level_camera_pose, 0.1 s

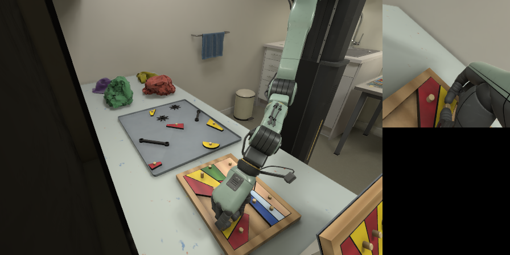R 101 545 345, -6 100 -4, -78 -7 -63, 3, tips 22 40 128, 24 69 130, 8 54 76, -14 52 68. Base. Camera 566, -1 53 85, 100 2 0
R525636336494600496422493437003t500500500i500500500m500500500r500500500 B500500500

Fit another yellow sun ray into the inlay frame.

R525635336494600496422493437012t500493501i499508500m500499506r500498505
